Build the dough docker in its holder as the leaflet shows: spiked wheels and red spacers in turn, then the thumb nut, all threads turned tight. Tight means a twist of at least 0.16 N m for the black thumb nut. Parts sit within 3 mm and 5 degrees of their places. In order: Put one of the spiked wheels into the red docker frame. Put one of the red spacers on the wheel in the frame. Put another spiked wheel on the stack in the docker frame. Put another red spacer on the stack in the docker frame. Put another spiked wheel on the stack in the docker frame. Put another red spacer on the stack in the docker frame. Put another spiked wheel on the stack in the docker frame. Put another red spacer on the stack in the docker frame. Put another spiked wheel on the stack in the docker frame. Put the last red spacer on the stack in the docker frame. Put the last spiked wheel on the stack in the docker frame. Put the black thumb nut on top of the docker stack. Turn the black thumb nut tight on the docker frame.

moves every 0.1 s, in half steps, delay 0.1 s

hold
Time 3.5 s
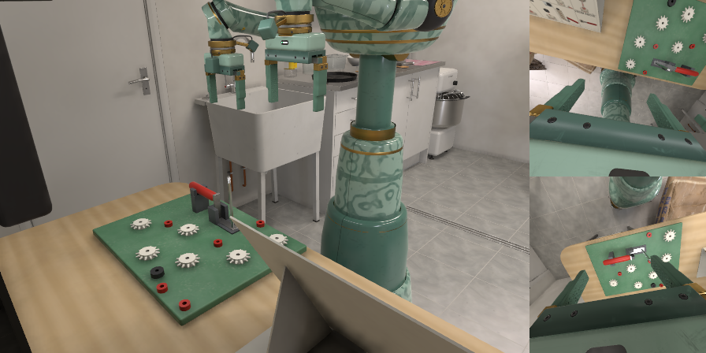C524 R469559502500600500567500426110e519511555 L511545434500600499433501574110e578504458

Le503500491
Le508498474
Le510498467
hold
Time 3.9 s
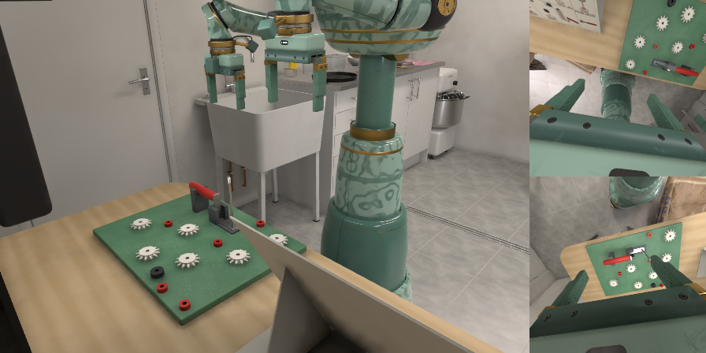C524 R469559502500600500567500426110e519511555 L511546434500600499433501574110e579504456

L502498499
hold
hold
hold
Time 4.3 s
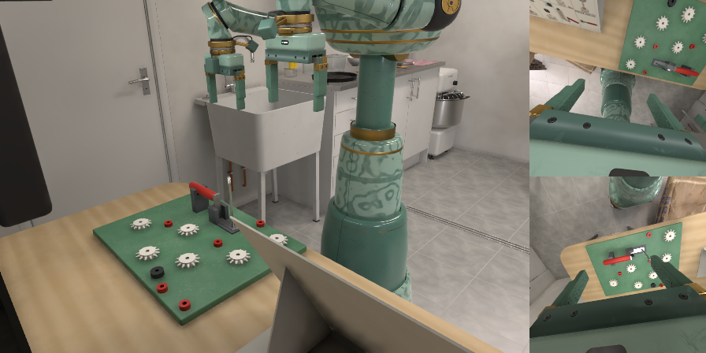C524 R469559502500600500567500426110e519511555 L511545434500600499433501574110e580504454

hold
B500500505
B499500516
B497499530
B496499542
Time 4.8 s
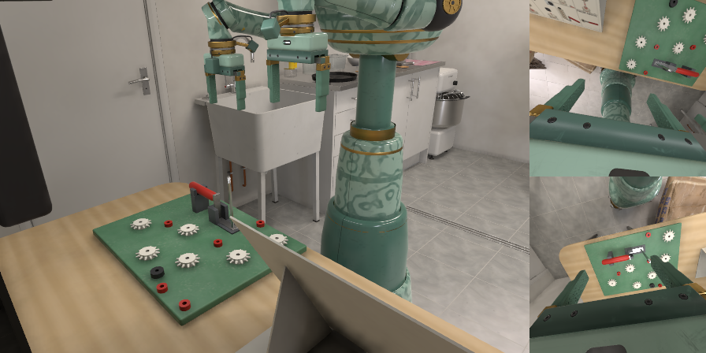C524 R470559500500600500568500427110e518511554 L512545433500600499431501573110e581504454

R503498501 B495499553
B494499563
B494498570
B494498575
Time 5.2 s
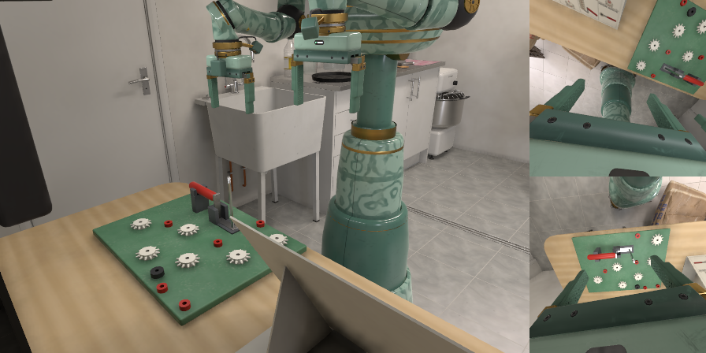C524 R475559486500600500579500438110e514511547 L527545427500600499421501562110e592504458

B493498576
B493499575
B494499572
B494498567
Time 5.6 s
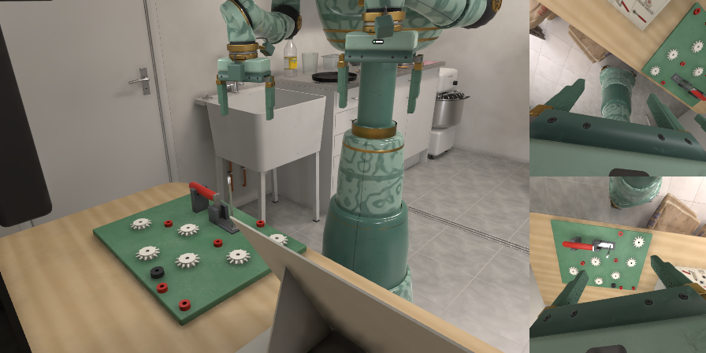C524 R486559468500600500590500457110e511511536 L550545422500600499410501543110e606504466

B494498558
B496499547
B497500535
B498500522
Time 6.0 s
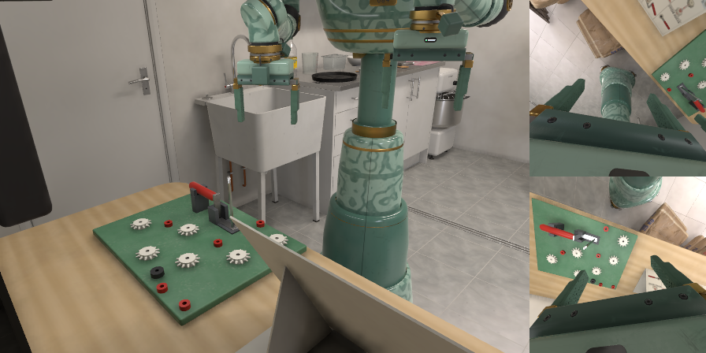C524 R497559456500600500596500474110e509511527 L568545421501600499404501526110e616504475

B499500509
hold
hold
Re492500501 B500500500
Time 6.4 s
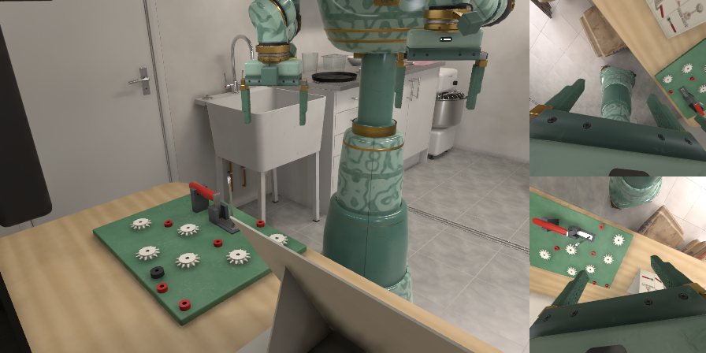C524 R500559453500600500597500478110e510511525 L572545422501600499403501522110e618504477

Re457496504
R501498497e421490503
Re403480499
R500500500e401472493
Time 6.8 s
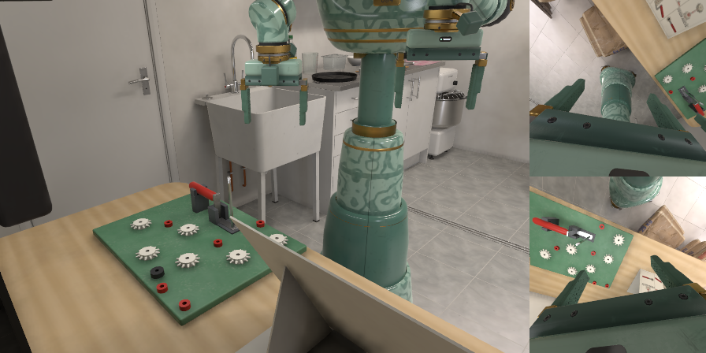C524 R500559453499600500597501478110e496509525 L573545422501600499403501522110e618504477

R501500502499500498500e403466488
Re410460482
Re415454473
Re422450469
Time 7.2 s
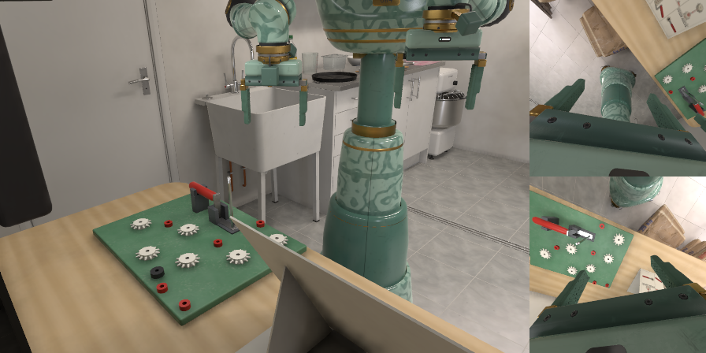C524 R500559453499600500597501478110e481503523 L572545422501600499403501522110e618504477

R500500500e431446464
Re439444461
R500498500499498498500e448444458
Re454444458
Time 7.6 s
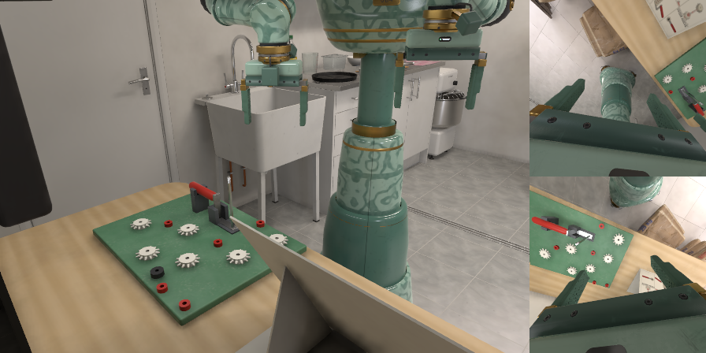C524 R500559453499600500597501477110e467492516 L572545422501600499403501522110e618504477

Re463444458
R500500500e471446457
Re477446455
Re482446453
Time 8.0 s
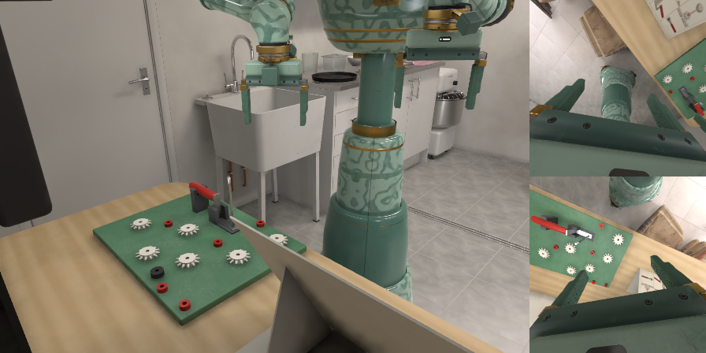C524 R500559453500600499597500478110e459481507 L572545422501600499403501522110e618504477

Re487446454
Re493446454
R501498502e497446453
R499498503e503446451
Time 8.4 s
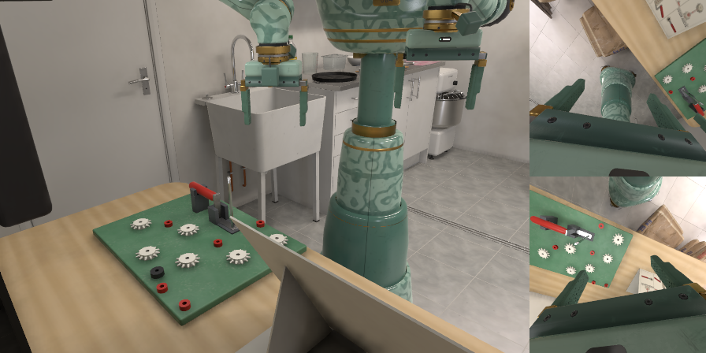C524 R500559453500600499597500477110e456469497 L572545422501600499403501522110e618504477

R499498503503498501500e507446451
R498498501e514452453
Re509470472
hold
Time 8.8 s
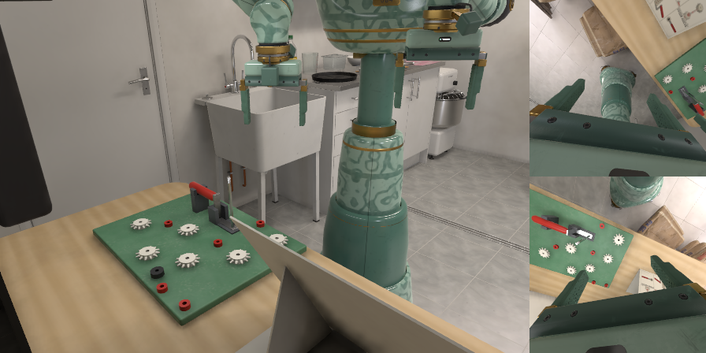C524 R500559453500600500598500478110e457458487 L572545422501600499403501522110e618504477

hold
hold
hold
L500502500
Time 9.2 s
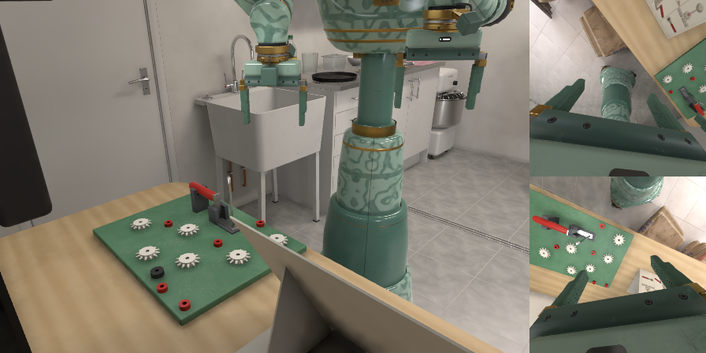C524 R500559453500600500598500478110e458457486 L572545422501600499403501522110e618504477

L500504500
Re496502501 L503508501e500510500
R501498502 L501510502e498516501
L501514502e498518501
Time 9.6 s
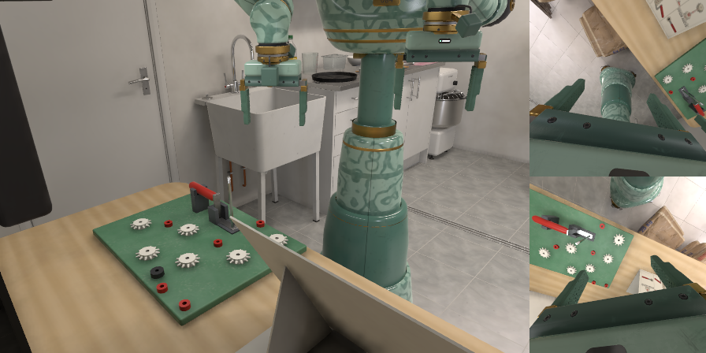C524 R500559453500600500598500478110e457457486 L572546422501600499403501522110e618504477

Re494504502 L500514500e500516500
Re492506503 L500518500e500518500
R500498500e492508503 L500520500e500522500
Re492508503 L500522500e500524500
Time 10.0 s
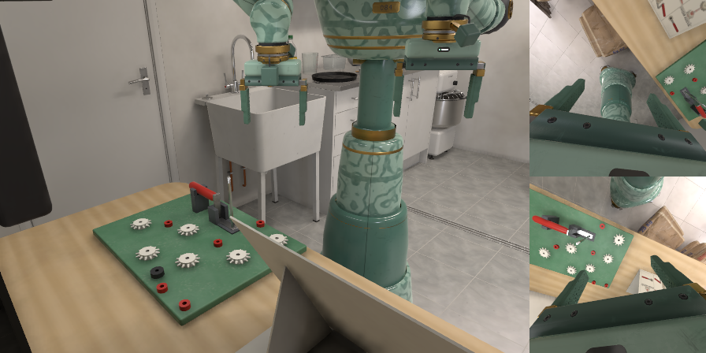C524 R500559453500600500598500478110e456458486 L572550422501600499403501522110e618508477

R500498500e492508503 L500526500e500526500
Re491510503 L501528502e500528500
Re491512505 L501530502e500532500
Re491512505 L500532500e500534500
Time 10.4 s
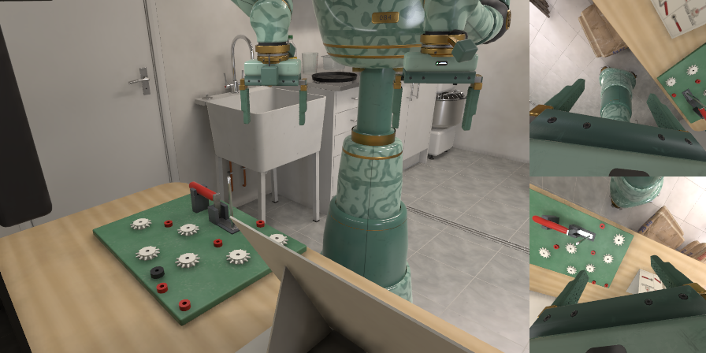C524 R500559453500600500598500478110e454460487 L572556422501600499403501522110e618514477

R500500500e491514505 L500534500e500536500
Re491514505 L500534500e500538500
Re491514505 L501536502e500540500
Re491514505 L501540502e500540500
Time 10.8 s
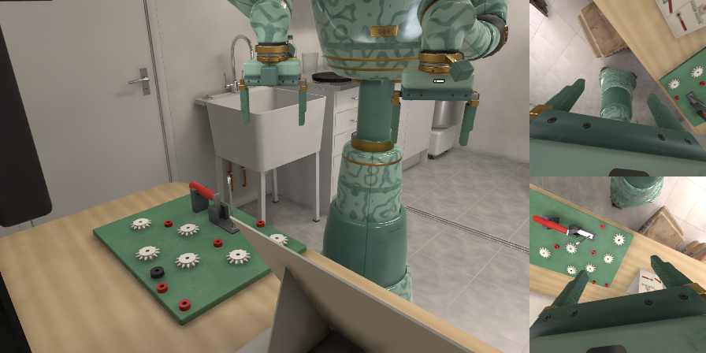C524 R500559453500600500598500478110e452464488 L572564422501600499403501522110e618524477

R500498500e491516505 L501542502e500540500
Re492516507 L500542500e500542500
Re492518507 L500544500e500544500
Re492518507 L500544500e500544500
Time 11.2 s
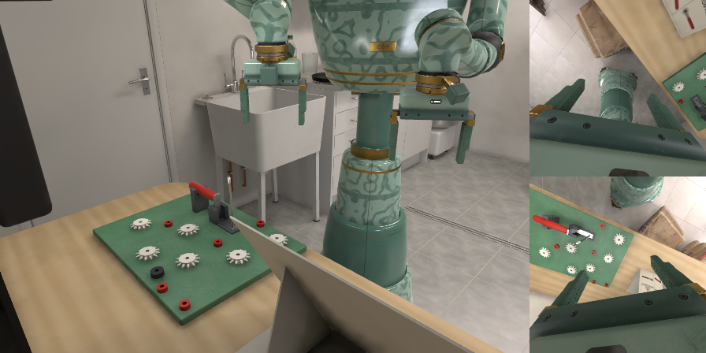C524 R500559453500600500598500478110e450467489 L572572422501600499403501522110e618530477

R500500500500502500500e494518506 L502544499e502544499
R498500501e494518506 L502546499e502544499
Re494518506 L501546502e502544499
Re496518506 L501546502e502544499
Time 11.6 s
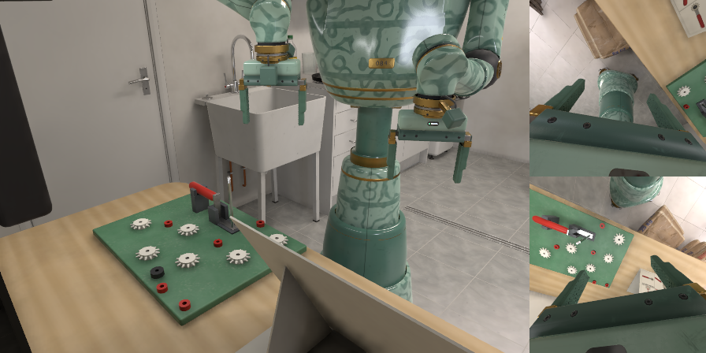C524 R500559453500600500597500477110e449471491 L572582422501600499403501522110e618540477

Re496518506 L500546500e500544500
Re496520506 L500544500e500544500
Re496520506 L500540500e500544500
R500500500501500502500e496520506 L501540502e500544500
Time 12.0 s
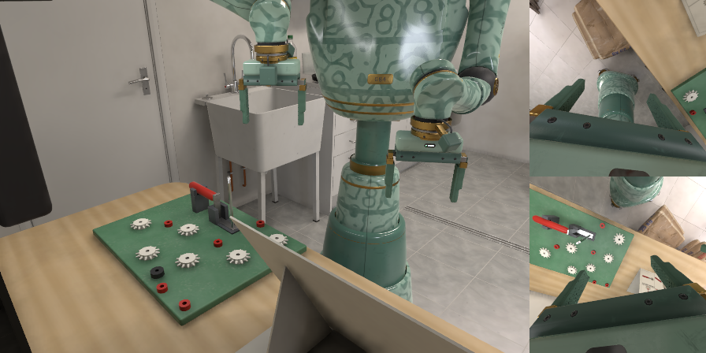C524 R500559453500600500597500477110e447476493 L572593422501600499403501522110e618551477

Re497520505 L501540502e500544500
Re496518506 L500542500e498544501
Re496518506 L500544500e500544500
Re496520506 L500542500e500544500
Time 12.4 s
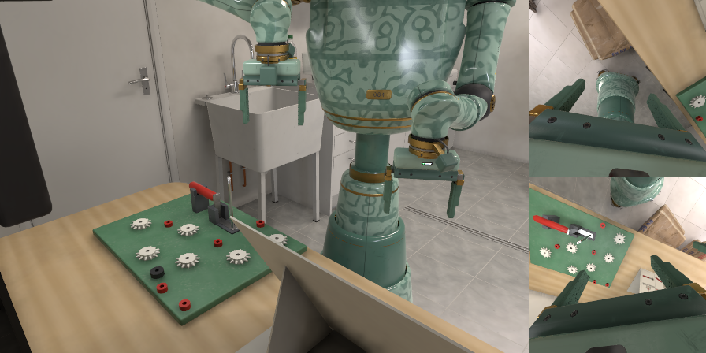C524 R500559453500600499597500477110e446479494 L572601422501600499403501522110e618559477

Re496520506 L501540502e500544500
Re496520506 L501540502e498544501
R498500501e497520505 L500540500e500544500
Re497520505 L500540500e497544499
